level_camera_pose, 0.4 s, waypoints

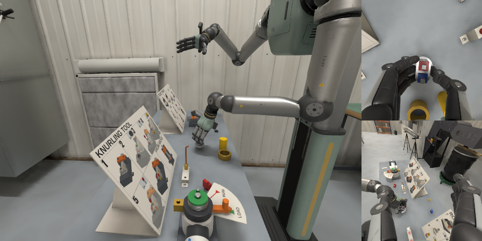R 56 -30 971, -51 37 -78, -86 -21 46, 126, tips 0 -75 145, 23 74 147, 0 74 147, -23 74 147. L 92 412 817, -27 94 21, 61 0 79, 23, tips 0 23 144, 23 -14 147, 0 -18 146, -23 -13 146. Base. Camera 475, -1 35 94, 100 3 0
R514493493449537422414479546126t500500500i500500500m500500500r500500500 L523603454473594521561500579023t500500500i500500500m500500500r500500500 B500500500

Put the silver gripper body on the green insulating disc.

R514492493449537422414479546126 L522598441467594513537500593008t500480492i500511496m500511496r500510496
